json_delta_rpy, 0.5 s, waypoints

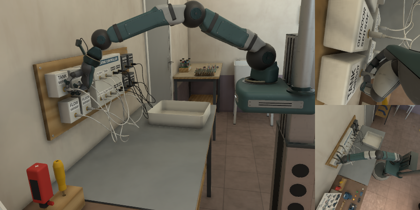R 777 340 366, 61 67 -42, -2 -52 -85, 0, tips 16 36 105, 19 57 109, 6 45 63. Base. Camera 171 1136 566, 28 -92 -28, -96 -28 -5

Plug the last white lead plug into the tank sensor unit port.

{"arm": {"position": {"x": -78.2, "y": -22.7, "z": 33.0}, "rotation": {"roll": -1.1, "pitch": -0.6, "yaw": 2.8}, "grip": 0.14, "thumb": {"thumb_x": 0.0, "thumb_y": -8.6, "thumb_z": 0.9}, "index": {"index_x": -0.9, "index_y": 9.2, "index_z": -1.3}, "middle": {"middle_x": 0.0, "middle_y": -1.0, "middle_z": 6.0}}, "base": {"forward": -0.3, "left": 0.0, "turn_left": 0.0}}
